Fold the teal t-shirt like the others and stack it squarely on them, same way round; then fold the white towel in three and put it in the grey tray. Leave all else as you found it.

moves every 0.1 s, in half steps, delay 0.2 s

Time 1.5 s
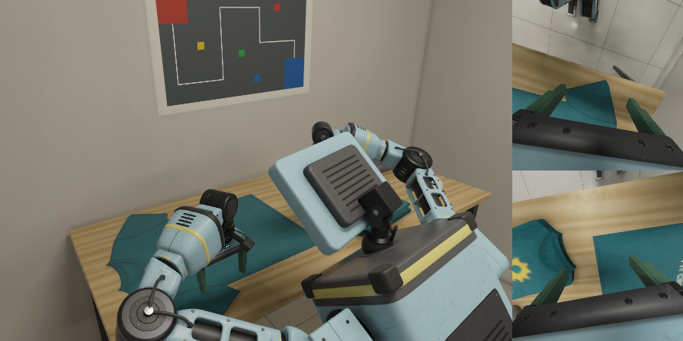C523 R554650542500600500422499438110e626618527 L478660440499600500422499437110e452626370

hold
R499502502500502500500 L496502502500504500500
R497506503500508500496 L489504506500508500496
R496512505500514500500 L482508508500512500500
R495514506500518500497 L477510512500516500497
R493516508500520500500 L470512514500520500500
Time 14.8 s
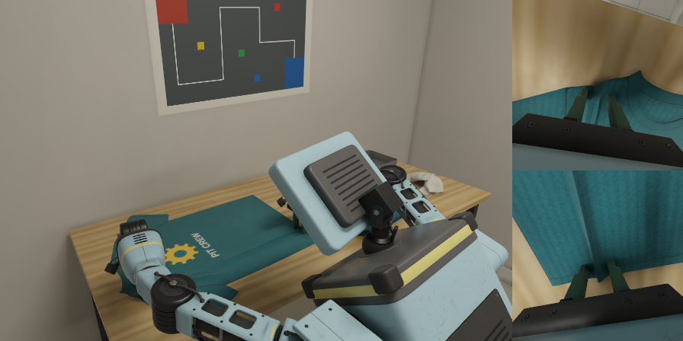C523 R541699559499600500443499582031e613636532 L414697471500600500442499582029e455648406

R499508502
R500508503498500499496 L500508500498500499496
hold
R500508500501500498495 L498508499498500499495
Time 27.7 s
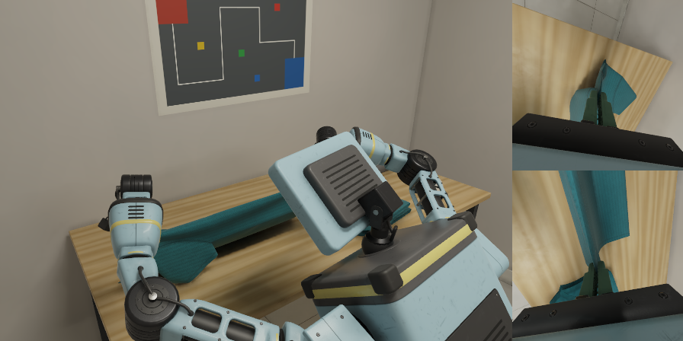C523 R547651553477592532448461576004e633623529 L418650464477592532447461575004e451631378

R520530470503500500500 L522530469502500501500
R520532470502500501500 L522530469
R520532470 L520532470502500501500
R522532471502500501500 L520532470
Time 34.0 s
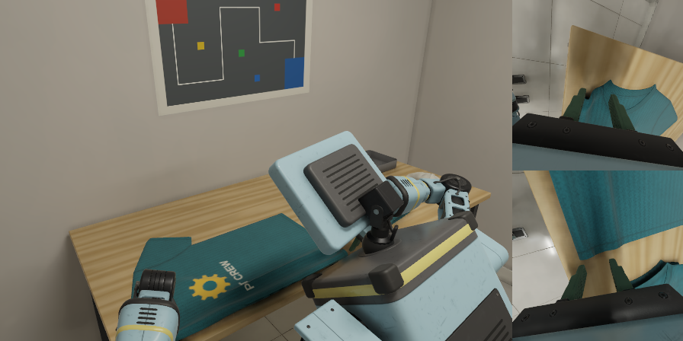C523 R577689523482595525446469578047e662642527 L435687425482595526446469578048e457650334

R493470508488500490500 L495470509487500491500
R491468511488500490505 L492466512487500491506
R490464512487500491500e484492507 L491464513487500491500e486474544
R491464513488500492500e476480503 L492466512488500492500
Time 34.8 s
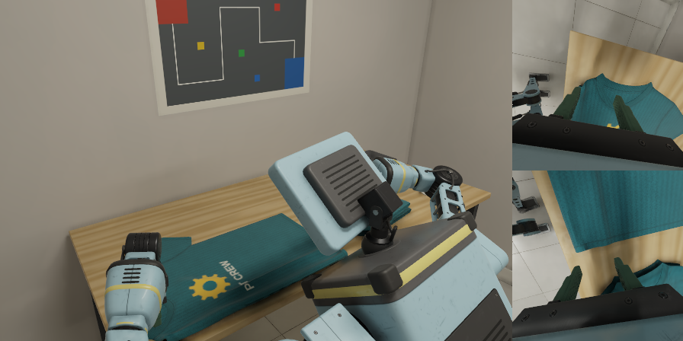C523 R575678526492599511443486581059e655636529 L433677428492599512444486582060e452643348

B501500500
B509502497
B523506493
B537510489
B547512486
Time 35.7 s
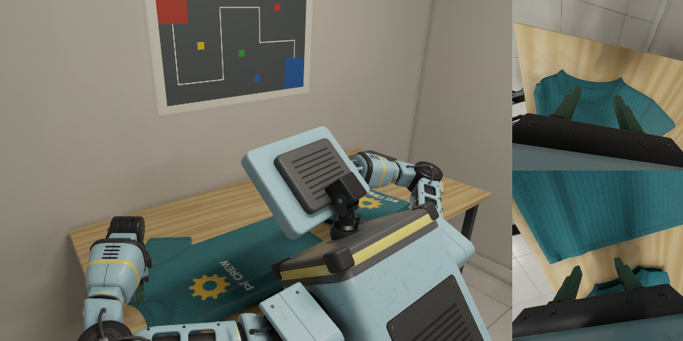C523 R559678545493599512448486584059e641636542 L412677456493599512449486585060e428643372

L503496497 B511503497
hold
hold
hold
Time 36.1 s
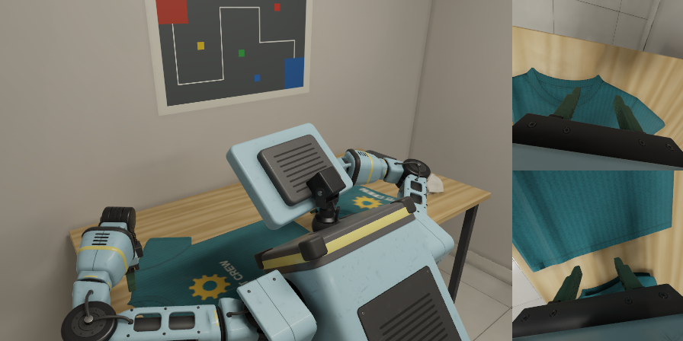C523 R557678548493599512449486585059e637636546 L409677460493599512450486585060e422643379

hold
hold
hold
R493504508498500499500 L499504507498500499500
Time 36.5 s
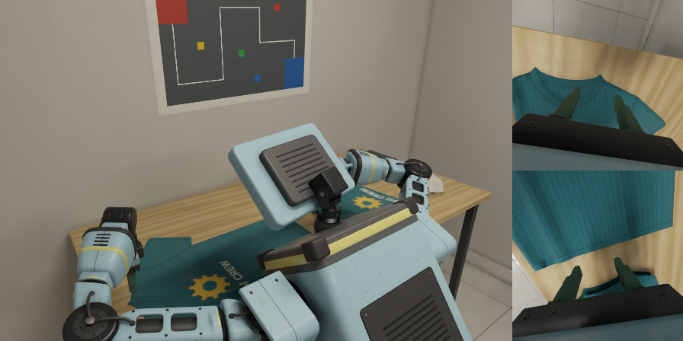C523 R557678548493599512449486585059e637636545 L409677460493599512450486585060e422643379

R483510517498498499500 L498510517498498499500
R472516526497498497500 L498518527497498497500
R468516531495498496500 L497520531494498498500
R467518535494496498500 L495522533494496498500
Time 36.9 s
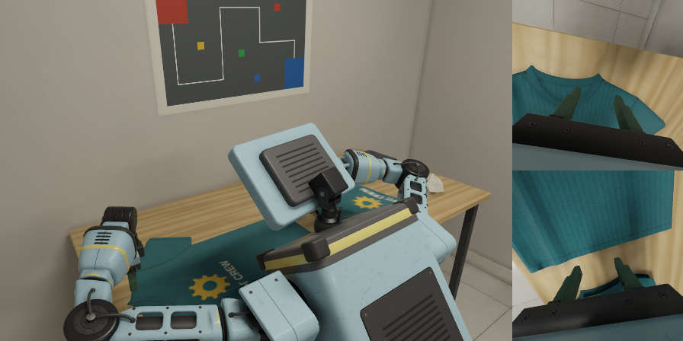C523 R554680551494599510448488585059e633636547 L409679463494599511449488585060e422643383

R467520535494496498500 L497520534494496498500
R467520535495498496500 L497520534495498496500
R466518534497498497500 L497520534495498496500
R466518534497496497500e461502509 L497522534495496496500
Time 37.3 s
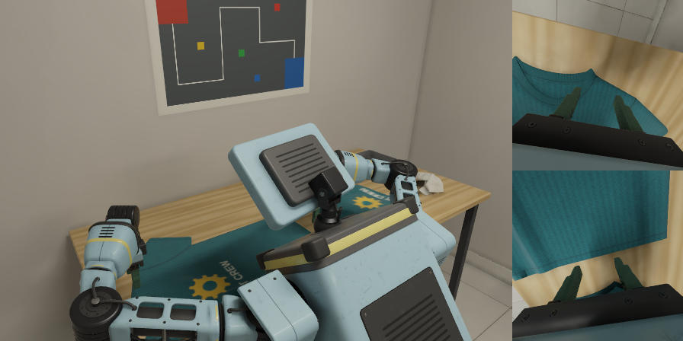C523 R546684559496600506446493584059e625638550 L408683471496600506446493584060e420643392

R467518535495496496500e457500508 L497522534496496499500
R467518535494498498500e458500506 L495520533496496499500
R467518532496498499500e458504506 L497520531495498496500
R472512526498498499500e464508506 L498516527497498497500
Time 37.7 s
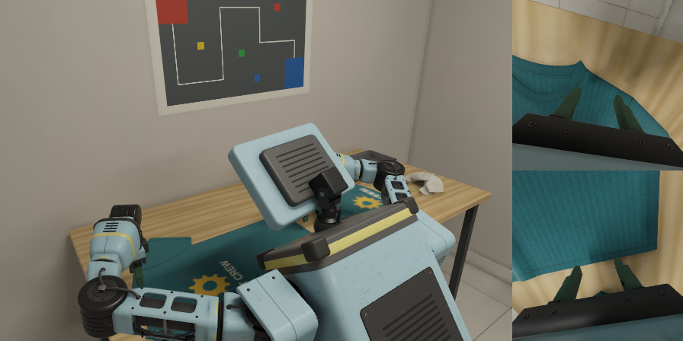C523 R539688566499600501444498583059e615638551 L407688478498600502444497583060e420644401

R480510520498498499500e473508503 L499512520497498500500
R490506512e486502501 L499506510
L500502503500500500500
hold
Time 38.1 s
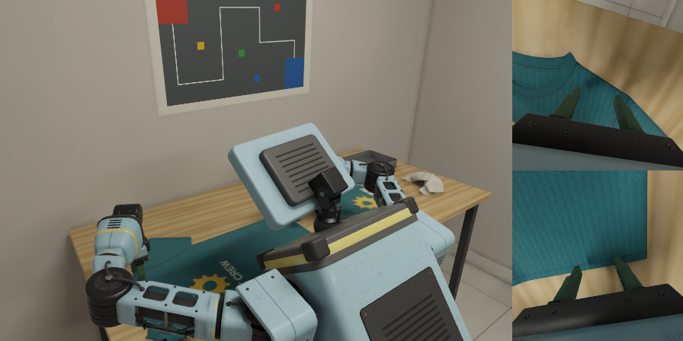C523 R534691571500600500443500582059e609639552 L407691483500600500443500582060e421644407

hold
hold
R500502500
Re498496499 Le501488498
Re498490499 L500502500e503482500
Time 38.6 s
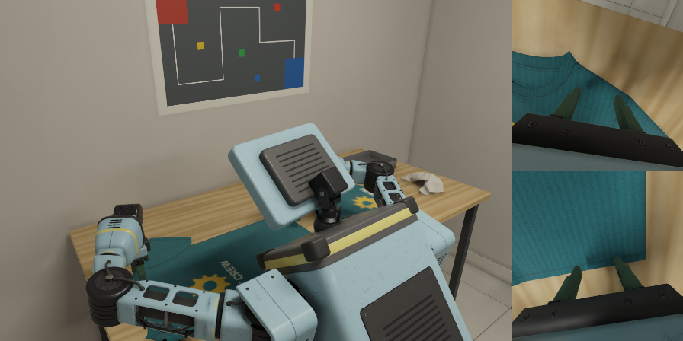C523 R534691571500600500443500582059e609639552 L407691483500600500443500582060e421644407

Re498484499 Le503484500
Re497484497 Le502486501
R500504500e498484499 Le503484500
Re498482496 Le503478500
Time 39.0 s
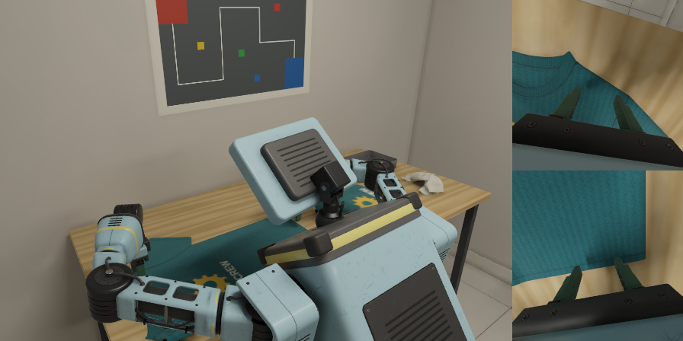C523 R534691571500600500443500582059e609636552 L407691483500600500443500582060e421640407

R500500500500500500500e498476496 L500500500e504474501
Re497476497 Le504472501
Re497478497 Le504476501
Re497478497 L500500500e504478501
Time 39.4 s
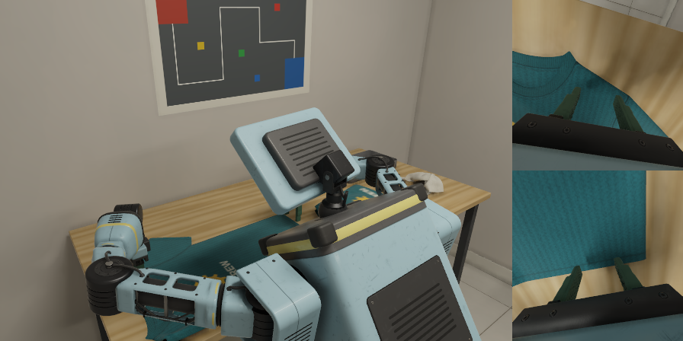C523 R534691571500600500443500582059e609631551 L407691483500600500443500582060e422635407

Re497478497 Le504476501
R500500500e497482497 Le503480503
R500500500e498486499 Le503484503
R500498500e498488499 L500498500e502488501
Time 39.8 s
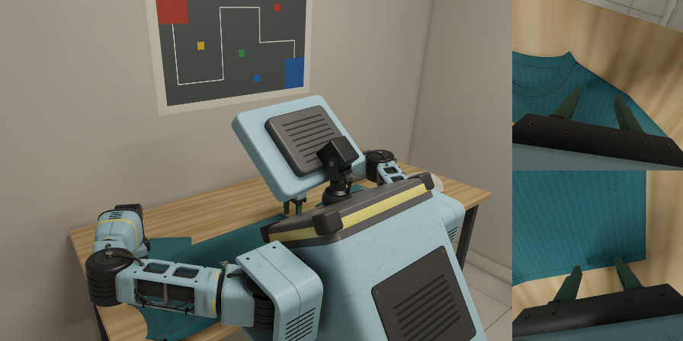C523 R534691571500600500443500582059e608627550 L407691483500600500443500582060e423630407

Re498492499 Le501492498
hold
L500498500
hold
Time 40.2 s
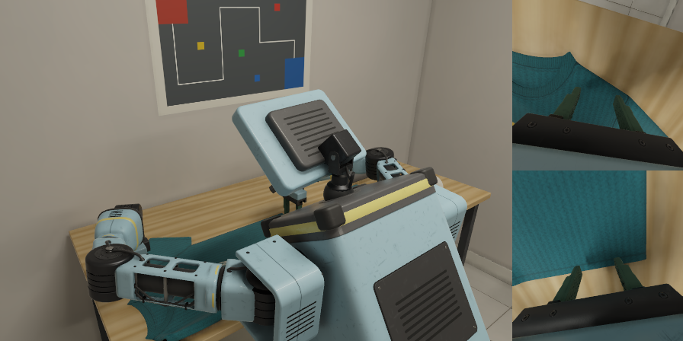C523 R534691571500600500443500582059e608625550 L407690483500600500443500582060e423628408

hold
R500506500 L500506500
R502514501 L500514500
R503520500 L498518499
R503522500 L497518500
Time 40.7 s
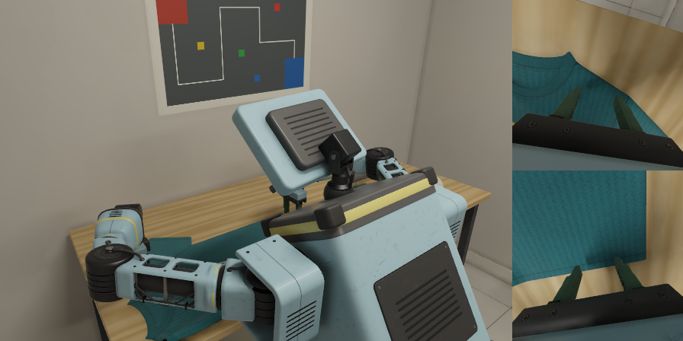C523 R534692571500600500443500582059e608626550 L407692483500600500443500582060e423629408

R503522500 L497516500
R502518501 L500514500
R502510501 L500508500
hold
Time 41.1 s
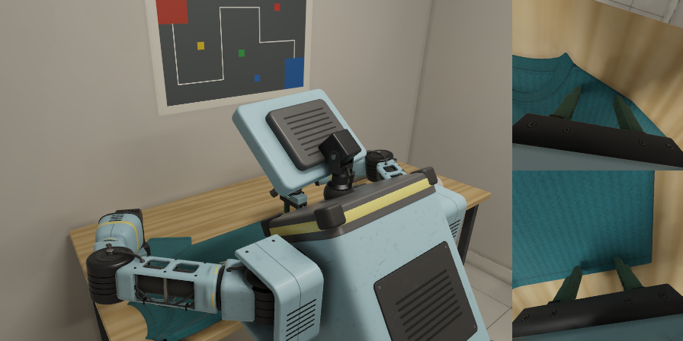C523 R535697571500600500443500582059e608628550 L406696483500600500443500582060e423630408

hold
hold
R500502500 L500502500
R500504500 L500504500
R500506500 L500506500
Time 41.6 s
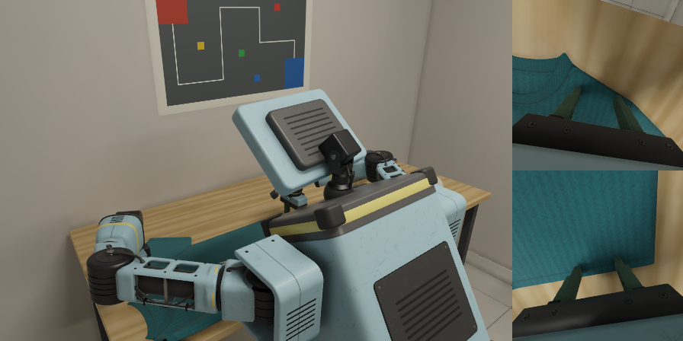C523 R535698571500600500443500582059e608628550 L406696483500600500443500582060e423631408

R500506500 L500506500
R500506500 L500506500
R500506500 L500506500
R500506500 L500508500
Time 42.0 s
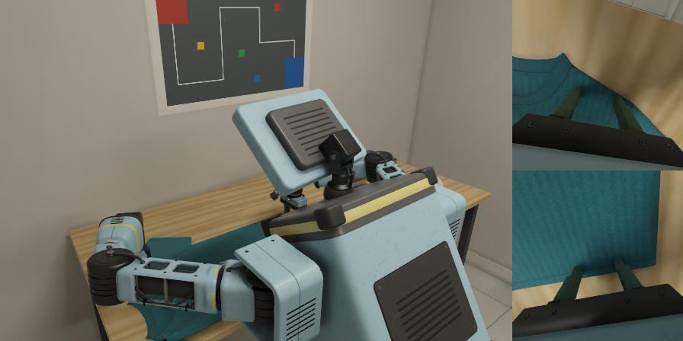C523 R535699571500600500443500582059e608629550 L406698483500600500443500582060e423631408

R500506500
hold
R498508499
hold
R500506500
R500506500500500500496 L501508498500500500495
R501506498 L503508497
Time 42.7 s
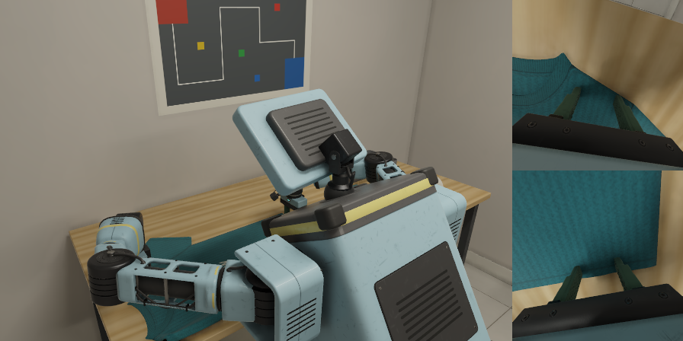C523 R535699571500600500443500582059e608629550 L406698483500600500443500582060e423631408

R501506496500500500493 L503508497500500500492
R504508495 L503506497
R504506495498500499497 L502506494498500499497
R504506495 L502508494
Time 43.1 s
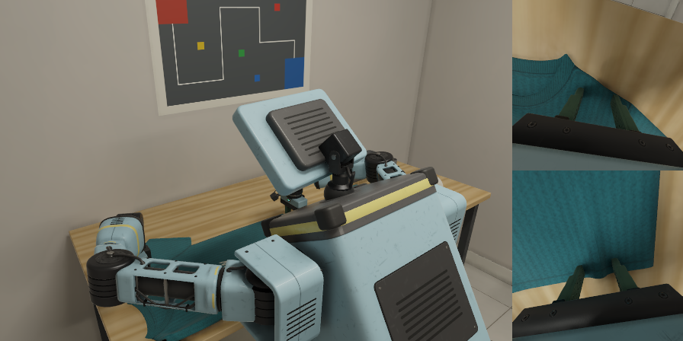C523 R535699570500600500443500582047e608629550 L407698482500600500443500582047e423631407

R503506497500500500496 L502508494500500500496
R504506495 L504508493
R504508495500500500496 L502508494500500500496
R504508495 L502508494
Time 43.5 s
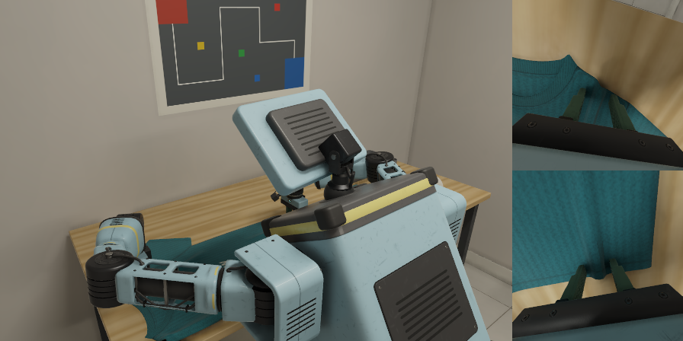C523 R536699570500600501443499582039e609629550 L407698481500600501443499582039e423631406

R504506495498500499496 L502508494498498499496
R504506495 L504508493
R505508497498500499496 L502508494500500500496
R507506495 L502508494
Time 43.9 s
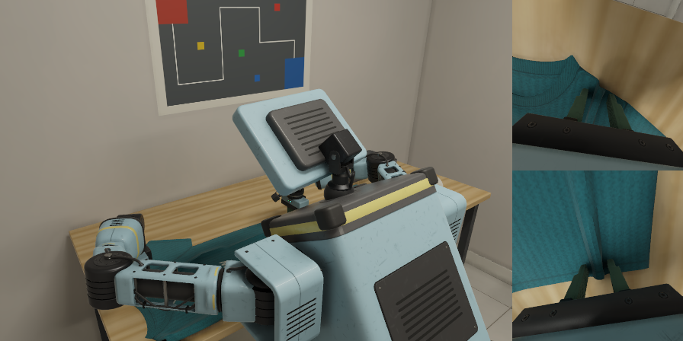C523 R536699569500600500443500582035e609629550 L408698481500600500443500582035e423631405

R504506495500500500496 L502508494498500499496
R504508495 L504508493
R504508495498500499496 L502508494499500502496
R504506495 L502508494
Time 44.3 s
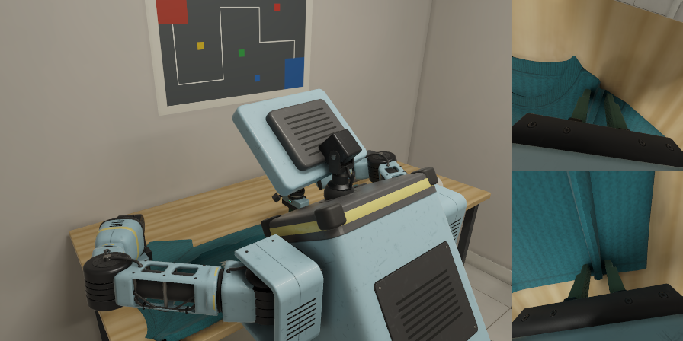C523 R537699568500600501443499582027e611629550 L408698480500600501443500582027e423631405

R504506495500500500495 L502508494498500499496
R505508494 L504508493498500499500
R505508497498500499496 L502508494500500500496
R505508497 L502508494
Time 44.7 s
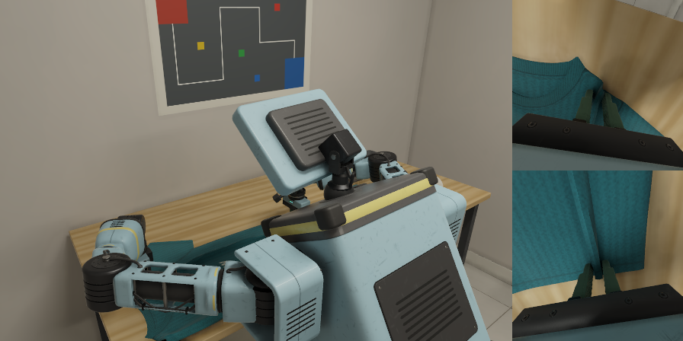C523 R537699567500600501442499582015e611629550 L409698479500600501443500582015e423631404

R504508495498500499496 L501508493498500499496
R505506494 L502508491
R505508494500502500496 L504508493499500502496
R507508495 L504508493
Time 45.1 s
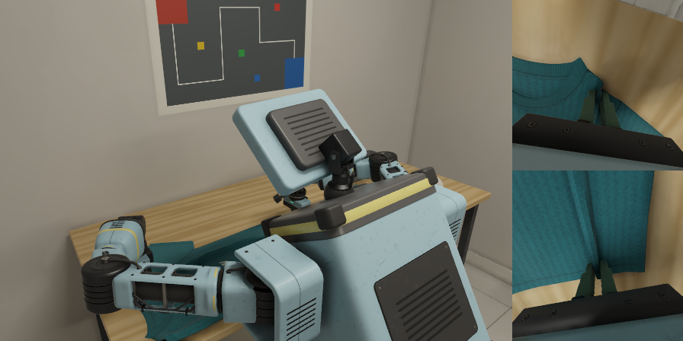C523 R538699566500600500443500582007e612629550 L410698478500600501443500582006e422631403

R505506497498500499500 L502508494
R503508497498500499495
hold
hold
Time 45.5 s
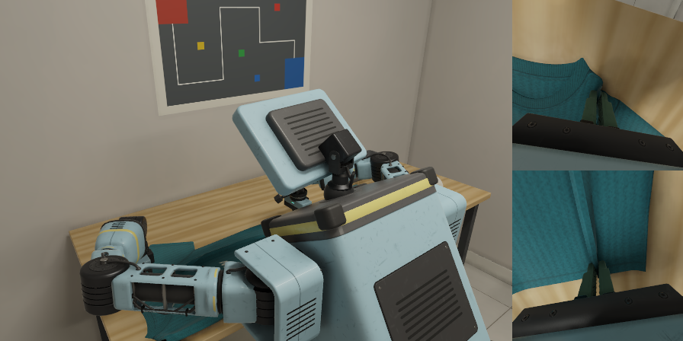C523 R538699566500600500443499582003e613629550 L410698478499600501443499582006e422631402

R503506500
L501510496
R501508498
L501508496
hold
hold
hold
R501506498
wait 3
R503508500
hold
L500510497
hold
hold
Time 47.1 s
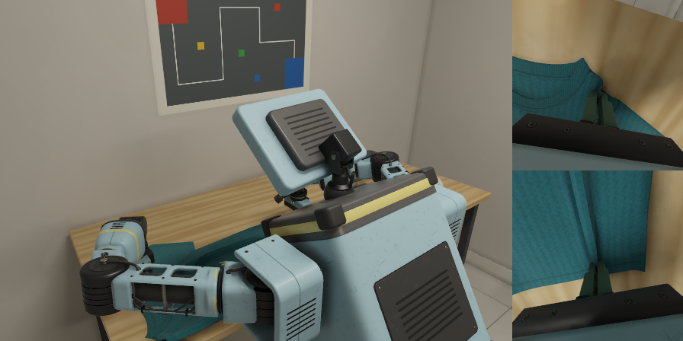C523 R539699566500600500443499582003e613629550 L410698478500600501443499582006e422631402

R501506498 L500508497
hold
R501508498
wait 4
L500510497
hold
R501506498 L500508497
hold
hold
R503508500
hold
hold
hold
L500510497
hold
hold
L500508497
R501506498
hold
hold
R502508501
hold
L500510497
hold
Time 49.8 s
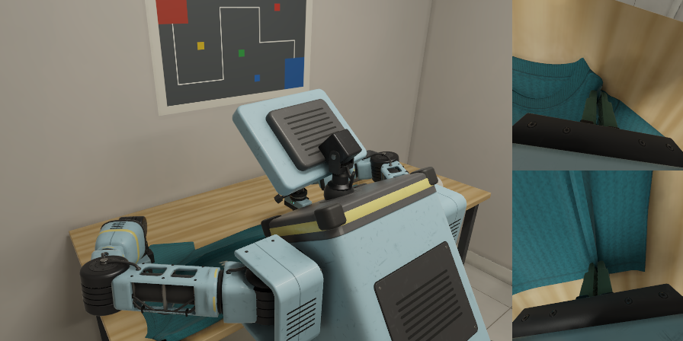C523 R539699566500600500443500582003e613629550 L410698478499600501443499582006e422631402

R501506498
L500508497
R502508501
hold
hold
L500510497
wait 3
L500508497
hold
hold
R504504501 L497506495
R507500504 L495504493497498497500
R508496507498498499500 L494500492
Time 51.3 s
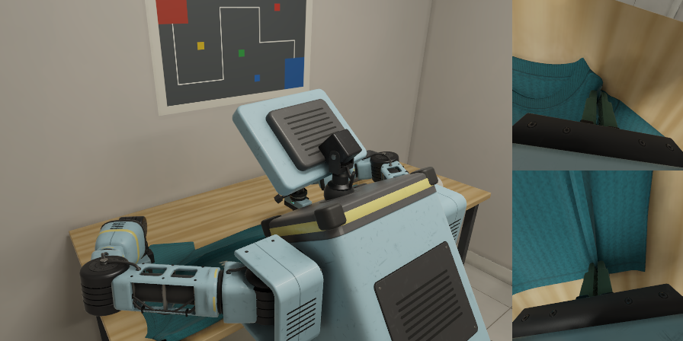C523 R539699566500600500443500582003e613629550 L410698478500600501443499582006e422631401

R505490504 L495494493
R504484498498500499500 L498488493497500500500
R505480494 L501482493496500499495
R508476491497500497500 L506474490497500497500
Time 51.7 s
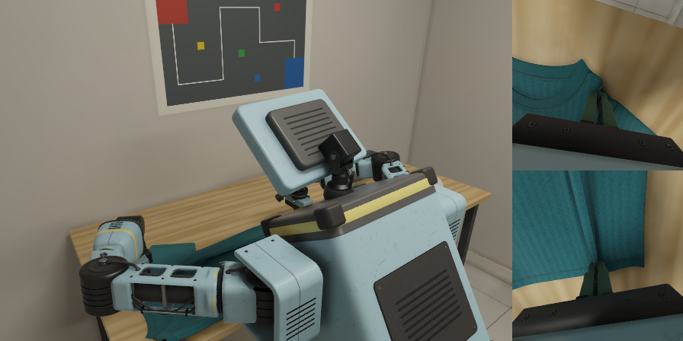C523 R540697566500600499443501582003e614628550 L409696476501600499443501582006e422631401

R510470488495500496500 L509470487497500497500
R512466484 L512468484496500499500
R513468482497500497500 L512466484496500499500
R513470482497500497500 L512466484497500497500
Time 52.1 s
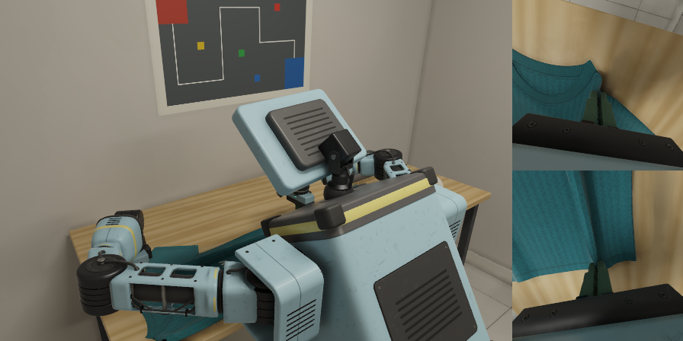C523 R542689563502600497443504582003e616626550 L412689473502600496443504582004e422629399

R513468482497500497500 L513468482497500497500
R513468482497500497500 L513470482497500497500
R514468480497500497500 L513468482497500497500
R515468479 L514468478e500484482
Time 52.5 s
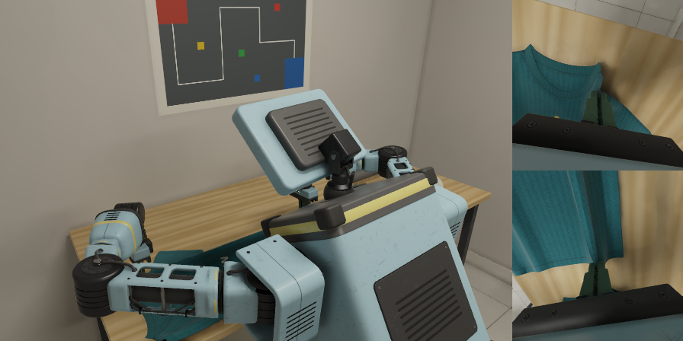C523 R545682559504600495443506582003e619623549 L414682469504600494443507582004e422627396

R515470479497500497500 L517468477497500497500e500482484
R517468477 L517468477
R515470479e512480495 L514470478
R510482485498500499500 L509480487498500499500
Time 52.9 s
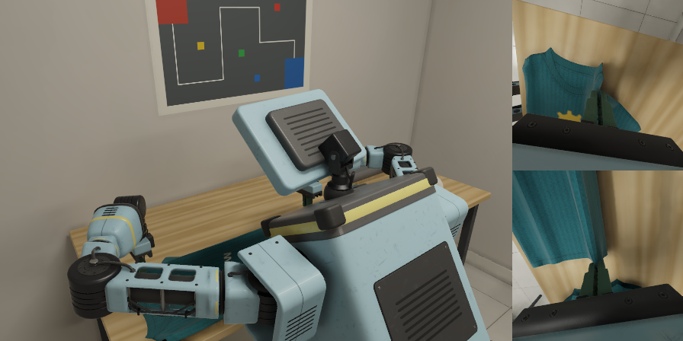C523 R549675554505600493443508582003e622620548 L418675464505600493443509582004e422624391

R504494495
hold
hold
hold
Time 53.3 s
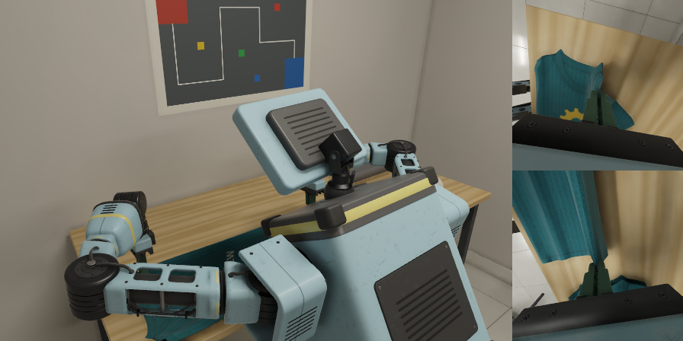C523 R549674553505600493443509582003e623618548 L419673463506600492443510582004e422623390

hold
hold
R500500500
hold
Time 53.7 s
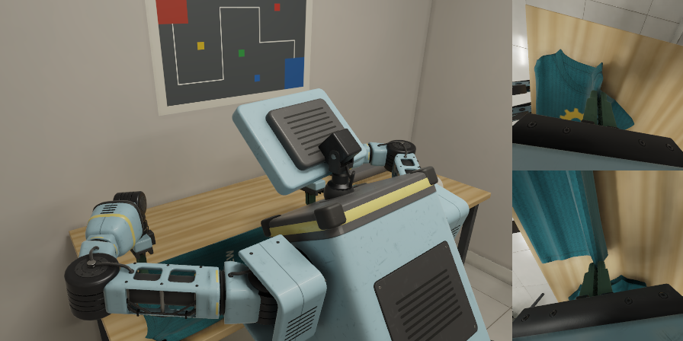C523 R549674553505600493443509582003e623618548 L419673463506600492443510582004e422623390

hold
hold
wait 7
R504492495 L502492494
R508484488498500499500 L508484488
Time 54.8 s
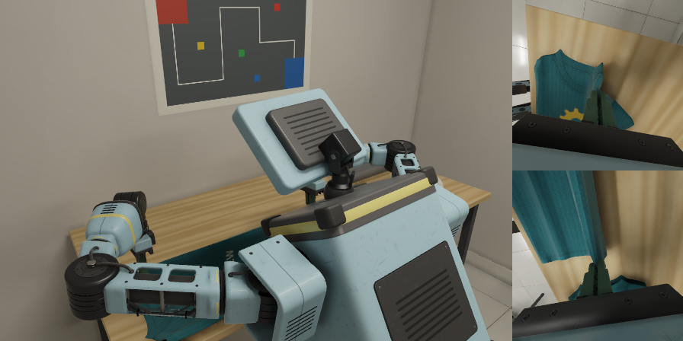C523 R549674553505600493443509582003e623618548 L419673463506600492443510582004e422623390

R513476482 L513476482498500499500
R515470479497500497500 L515470479496500499500
R518466476 L517466475
R518466473497500497500 L518464473497500497500
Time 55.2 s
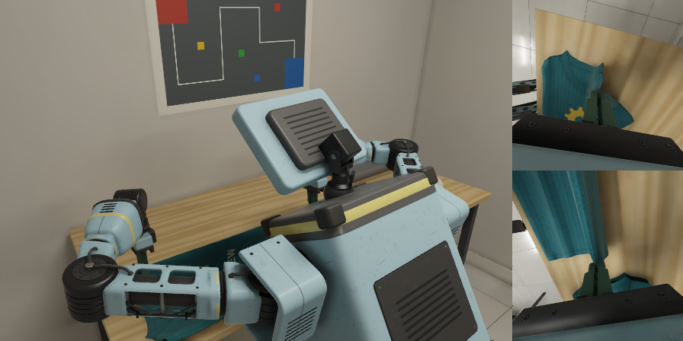C523 R552669549506599492443510581003e626616547 L421668459506599491443511581004e423621387

R519464472497500497500 L521462473
R519464472497500497500 L519462472497500497500
R520464470497500497500 L519464472496500499500
R520464470497500497500 L518464473
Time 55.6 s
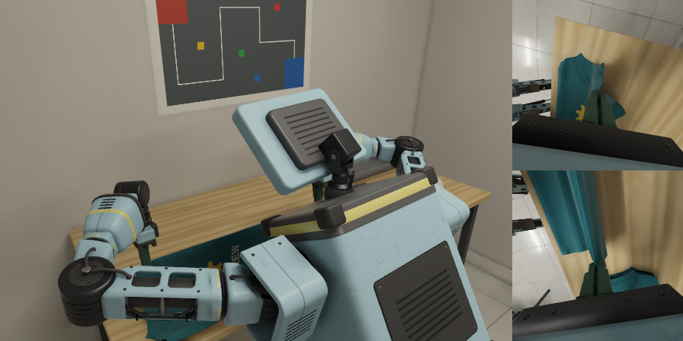C523 R556661543507599490443512581003e629614546 L426660453507599490443513581004e423620383

R521464473497500497500 L519466472497500497500
R519466472497500497500 L520466470
R520466470e513482490 L522466471
R522466471498500499500e515478489 L519466472497500497500
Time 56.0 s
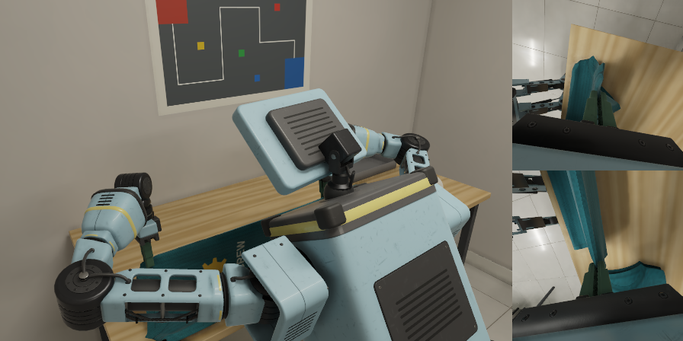C523 R561652536508599488443515581003e632611544 L431651446508599488443514581004e424619379

R522466471497500497500 L520464470
R520468470 L520466470e507484480
R519470472 L519470472498500499500e508480481
R518472473498500499500 L518472473497500497500e510474482
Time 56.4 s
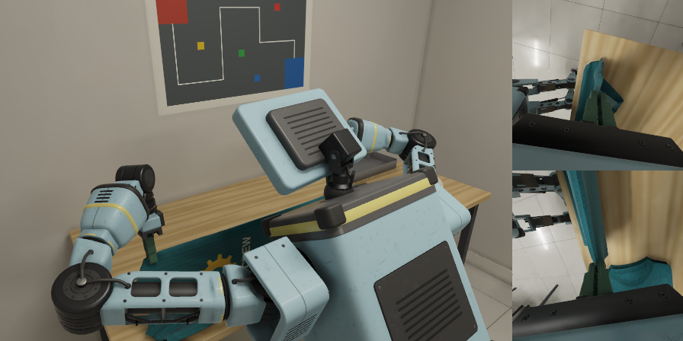C523 R565645530509599487443516581003e635607542 L435645440509599487444516581004e425617375

R515478479 L515478479e509478484
R512484486498500499500 L510484485e506486490
R507492492 L504492493e504492493
hold
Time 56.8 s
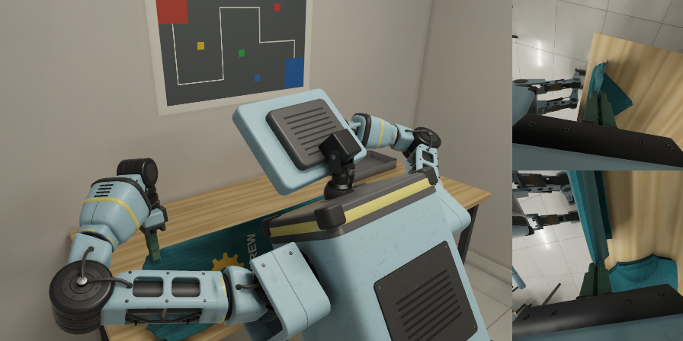C523 R569640525510599486444517581003e637606541 L438639435510599486444517581004e427612371

hold
hold
hold
hold
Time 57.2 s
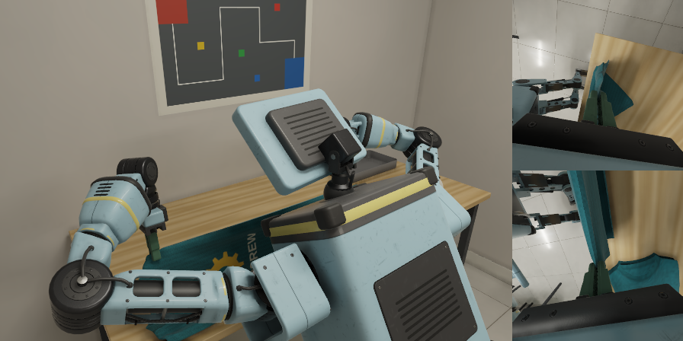C523 R569640525510599486444517581003e638605541 L438639435510598486444517581004e427612371

hold
hold
hold
R500500500
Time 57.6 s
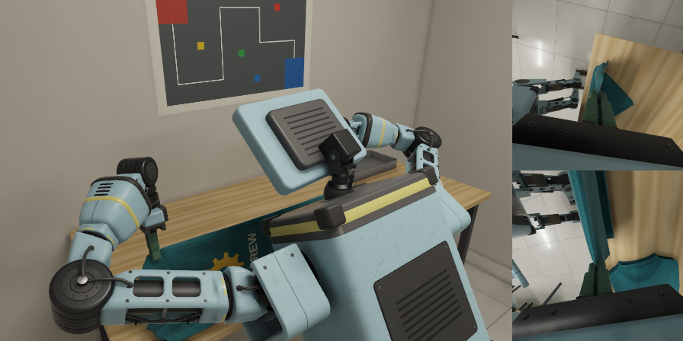C523 R569640525510599486444517581003e637605541 L438639435510599486444517581004e427612371

hold
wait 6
R504510493 L507510492
R509520487502500501500 L510518485502500501500e499524486
R512522486 L510520485
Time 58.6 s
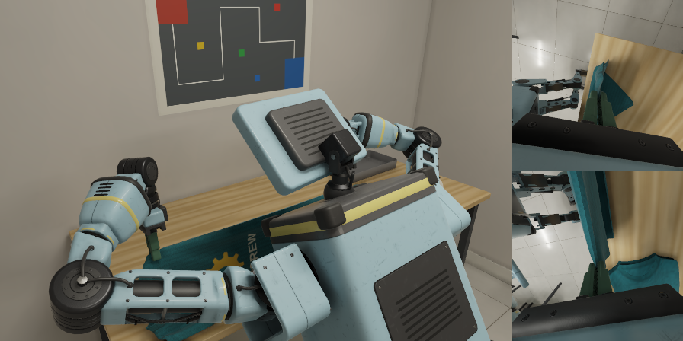C523 R569641524510599486444517581003e638606541 L439640435510598486444517581004e428612370

R508520491502500501500 L506520490502500501500
R504518495502500501500 L504518495503500503500
R501516498 L501516498
R496514505 L497514503
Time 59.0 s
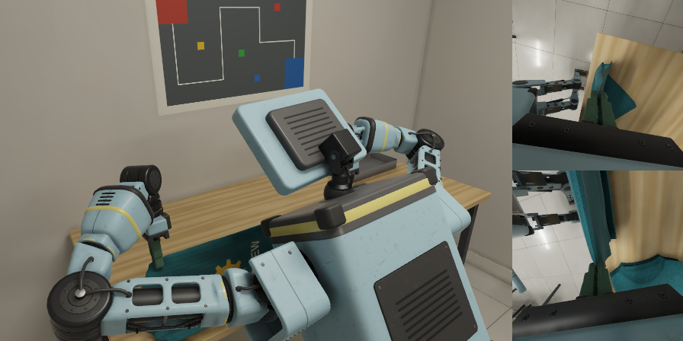C523 R570645522509599487443515581003e640608541 L440644433508599487444515581004e428617367

R494512510498500499500 L492512509498500499500
R488510516 L487510518497500497500
R486508522497500497500 L483510523496500499500
R483510525 L482510524
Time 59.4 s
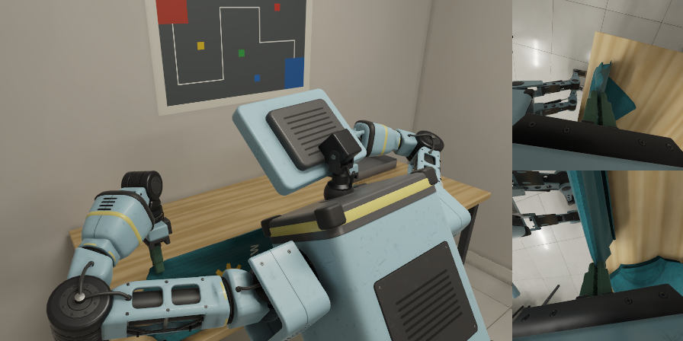C523 R569648524509599487443516581003e639609541 L439647435509599487444516581004e427617368

R483512523498500499500 L485510524498500499500
R485512521498500499500 L486512520497500497500
R486514520498500499500 L487514518
R487518518497500497500 L487518518498500499500
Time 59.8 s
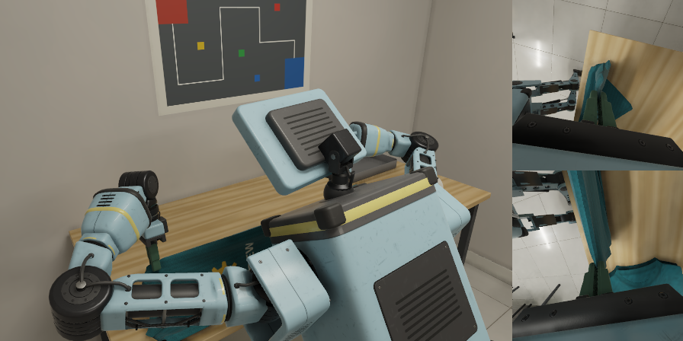C523 R566651529510598485444518581003e636610543 L436649439510598485444518581004e426616373

R490518518497500497500 L487520518498500499500
R490520518e489502504 L487522518497500497500e498490514
R488520516498500499500e489500504 L490520515
R494512510 L494510510
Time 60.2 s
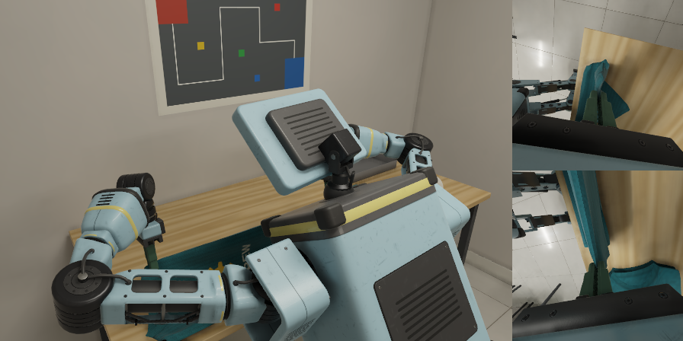C523 R563654533512598483444520580003e633612544 L433654443512598483444520581004e425615377

L497504503
hold
hold
hold
